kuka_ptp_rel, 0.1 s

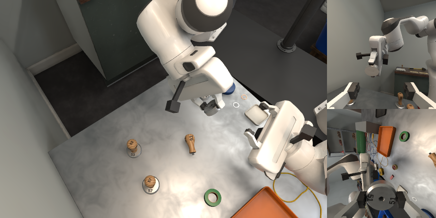R joints -5 4 38 124 72 44 -24, 527 33 267, -1 81 -58, 8 -58 -81, 50. L joints -4 8 5 152 112 109 23, 470 143 255, 20 -88 44, -98 -20 5, 76. Camera 822 163 796, -33 -34 -88, -71 70 0

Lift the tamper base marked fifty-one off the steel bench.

R: PTP_REL {A1 1.08, A2 -0.08, A3 1.04, A4 0.29, A5 4.45, A6 -0.43, A7 -1.52}
R: GRIP(40.0)
